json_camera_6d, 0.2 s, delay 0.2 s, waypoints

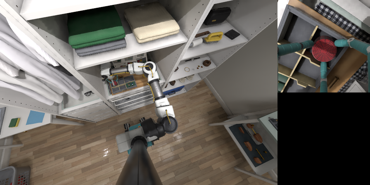R -274 -104 1037, 0 39 92, -33 -87 36, 52, tips 0 -31 199, 29 17 199, -29 17 199. Base. Camera 1028, 0 -39 -92
{"arm": {"position": [-0.274, -0.104, 1.037], "rotation": [-0.944, 0.303, -0.129, -0.329, -0.871, 0.365], "gripper": 0.052, "thumb": [0.000, -0.031, 0.199], "index": [0.029, 0.017, 0.199], "middle": [-0.029, 0.017, 0.199]}, "base": [0.000, 0.000, 0.000]}

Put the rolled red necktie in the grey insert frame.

{"arm": {"position": [-0.275, -0.104, 1.037], "rotation": [-0.947, 0.299, -0.120, -0.322, -0.869, 0.375], "gripper": 0.059, "thumb": [0.000, -0.036, 0.199], "index": [0.032, 0.018, 0.199], "middle": [-0.031, 0.018, 0.199]}, "base": [0.000, 0.000, 0.000]}
